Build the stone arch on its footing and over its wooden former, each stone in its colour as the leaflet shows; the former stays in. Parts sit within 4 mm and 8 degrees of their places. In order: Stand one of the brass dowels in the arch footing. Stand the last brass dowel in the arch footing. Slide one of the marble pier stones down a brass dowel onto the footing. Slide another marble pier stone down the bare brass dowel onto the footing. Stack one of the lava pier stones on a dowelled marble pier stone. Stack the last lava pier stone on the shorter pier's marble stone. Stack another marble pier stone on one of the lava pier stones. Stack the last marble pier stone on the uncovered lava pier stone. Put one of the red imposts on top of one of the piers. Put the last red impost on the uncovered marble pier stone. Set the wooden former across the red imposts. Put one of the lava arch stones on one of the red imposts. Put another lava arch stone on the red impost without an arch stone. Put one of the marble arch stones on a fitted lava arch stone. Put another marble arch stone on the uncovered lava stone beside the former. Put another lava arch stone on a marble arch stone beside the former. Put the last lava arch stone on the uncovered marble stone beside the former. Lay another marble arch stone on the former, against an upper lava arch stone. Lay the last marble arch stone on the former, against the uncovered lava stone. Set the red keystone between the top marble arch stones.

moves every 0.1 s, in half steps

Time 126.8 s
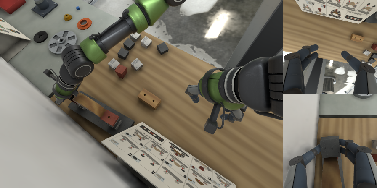C564 R410643322457586527552499585038t500473644i512528646m488528646e515572366 L534603287507599509413501550060t500539645i512462646m488462647e613588308

R512508494
R512508494
R512508496
hold
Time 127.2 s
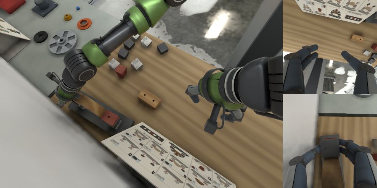C564 R411645320456585528552498585038t500473644i512528646m488528646e514571365 L534603287507599509413501550060t500539645i512462646m488462647e613588308

Rt500515496i500486496m500486496
Rt500505499i500495499m500495499
Rt500499500i500501500m500501500
Rt500498500i500502500m500502500
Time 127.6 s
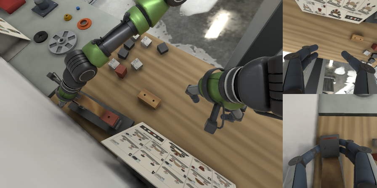C564 R411646320456585528552499585041t500471645i512529646m488529646e514571365 L533603287507599509413501550060t500539645i512462646m488462647e613588308

Rt500497500i500503500m500503500
R504496502t500497500i500504500m500504500
Rt500493500i500507500m500507500
Ri500505500
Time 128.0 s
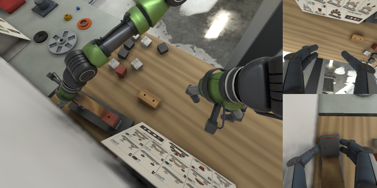C564 R411646320456585528552499585052t500466645i512534646m488534646e514570365 L534603287507599509413501550060t500539645i512462646m488462647e613588308

hold
hold
Rt500499501i500501501
Rt500499501
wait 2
R510478498
R514458500502498502500
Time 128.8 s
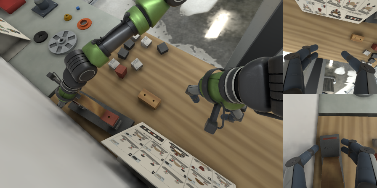C564 R411645320456585528552498585058t500462646i512537647m488537646e515571365 L534603287507599509413501550060t500539645i512462646m488462647e613588308

R514436512514490504500
R510428532530480508500
R505438552544470509500
R499456564552464509500
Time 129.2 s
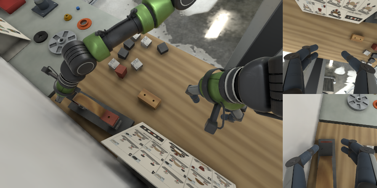C564 R413635324450580535544488589058t500462646i512537647m488537646e520577368 L534603287507599509413501550060t500539645i512462646m488462647e613588308

R497474572558462507500
R497484576560460505500
R503496578560460501500
R505502580558460499500
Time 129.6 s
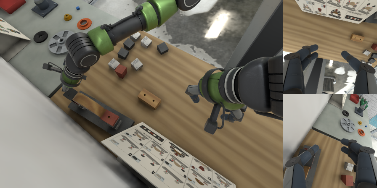C564 R411631337438564546523459588058t500462646i512537647m488537646e524582372 L533603287507599509413501550060t500539645i512462646m488462647e613588308

R509510580558460495500
R511516582558460491500
R513518580558460487500
R515522578556460485500
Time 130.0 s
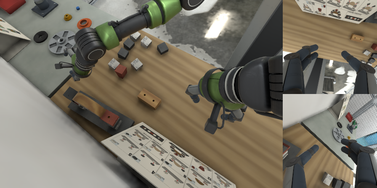C564 R412633351429550549502431572058t500462646i512537647m488537646e528586378 L534603287507599509413501550060t500539645i512462646m488462647e613588308

R517524576554458483500
R519524574554458479500
R521526574552458477500
R523526572550458475500
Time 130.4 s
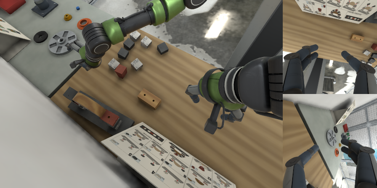C564 R415638363422543545478413545058t500462646i512537647m488537646e532590383 L534603287507599509413501550060t500539645i512462646m488462647e613588308

R525528572548458471500
R529530570546456467500
R533530568544456465500
R539532565542456463500
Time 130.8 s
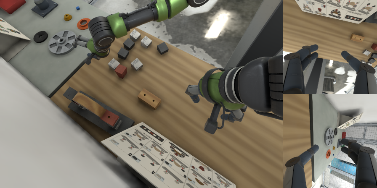C564 R419643375419546537455412511058t500462646i512537647m488537646e536592388 L534603287507599509413501550060t500539645i512462646m488462647e613588308

R543532561539456461500
R549534561537456458500
R553534559533456456500
R557534559529456454500
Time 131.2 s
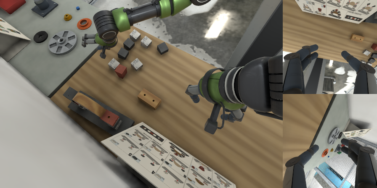C564 R426650386423558527436426478058t500462646i512537647m488537646e540595392 L534603287507599509413501550060t500539645i512462646m488462647e613588308

R563532557527458452500
R567532555523458448500
R571530553521460446500
R575528549517460444500
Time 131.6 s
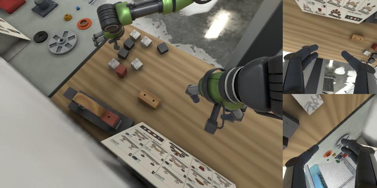C564 R437656395437576519427452452058t500462646i512537647m488537646e543596395 L534603287507599509413501550060t500539645i512462646m488462647e613588308

R579524549515460444500
R581522547511460442500
R583518545509462442500
R581518541507466442500
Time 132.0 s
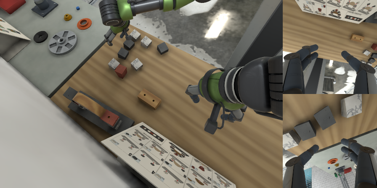C564 R451661403462592513430480432058t500462646i512537647m488537646e545596398 L534603287507599509413501550060t500539645i512462646m488462647e613588308

R570522533505472450500
R554526525502480462500
R534522516500488476500
R520514508500492488500
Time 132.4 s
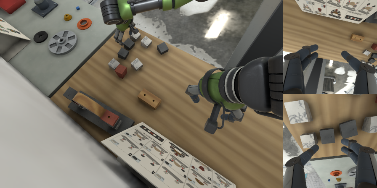C564 R461665408484598511437498422058t500462646i512537647m488537646e544596399 L534603287507599509413501550060t500539645i512462646m488462647e613588308

R510506504
hold
hold
hold
hold
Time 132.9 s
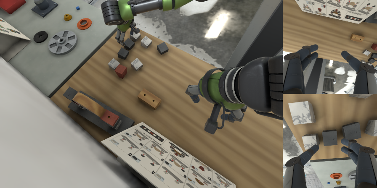C564 R462666408486598511439500421058t500462646i512537647m488537646e544596399 L534603287507599509413501550060t500539645i512462646m488462647e613588308

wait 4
R502498498
hold
hold
R502498500
hold
hold
R502504500t500502499i500498499m500499500
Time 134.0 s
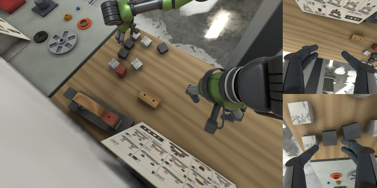C564 R462666408486598511439499421058t500462646i512537647m488537646e544596399 L534603287507599509413501550060t500539645i512462646m488462647e613588308

R502510500500500498500t500507499i500494499m500495500
R504516500t500501500i500499500m500499501
R504518498t500509498i500493499m500493499
R504520500t500500501i500499500m500498500
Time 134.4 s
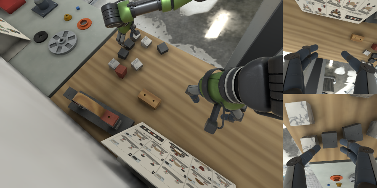C564 R462669408487599511439500421046t500468644i512532646m488532646e543596399 L534603287507599509413501550060t500539645i512462646m488462647e613588308

R502520500t500506499i500495499m500495499
R504520500t500497501i500501501m500501501
R504518500t500495501i500504501m500504501
R502512500t500494501
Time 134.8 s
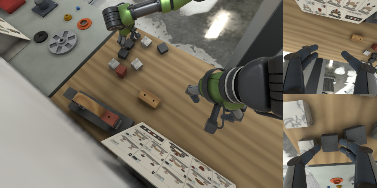C564 R462673408487599511439500421050t500466646i512533647m488533647e542596398 L534603287507599509413501550060t500539645i512462646m488462647e613588308

hold
hold
R502500500t500497500i500505500m500503500
Rt500496500
R502500498t500496500i500506500
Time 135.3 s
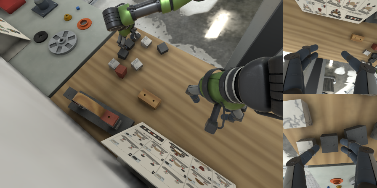C564 R462673408486599511439500421055t500463646i512535647m488537647e542595398 L534603287507599509413501550060t500539645i512462646m488462647e613588308

Rt500496500i500505500
Rt500494500i500507500m500503500
Rt500494500i500507500
Rt500495500
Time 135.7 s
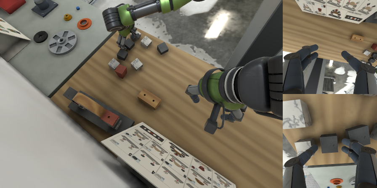C564 R462673407487599511439500421064t500459646i512540647m488539647e542595398 L534603287507599509413501550060t500539645i512462646m488462647e613588308

Ri500505500
Rt500495499i500506499m500503499
hold
R502498500t500494500i500507500m500505500
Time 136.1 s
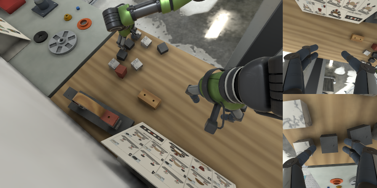C564 R462673408487599511439500421072t500454645i512545646m488541646e542595398 L534603287507599509413501550060t500539645i512462646m488462647e613588308

Rt500495500i500506500
hold
Rt500498500
R502496498i500502500m500501500
Rt500500501i500501500
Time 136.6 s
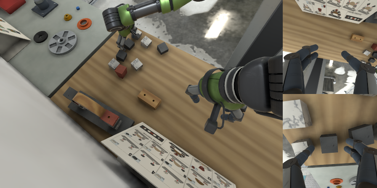C564 R462673407487599511439500421079t500450645i512549646m488545647e541595398 L534603287507599509413501550060t500539645i512462646m488462647e613588308

R502498500t500501500i500500501
R502498500t500503500i500499500
hold
Ri500498500
Ri500498500
Ri500498500
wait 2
Rt500503500i500498500m500498500
Rt500509500i500493500m500493500
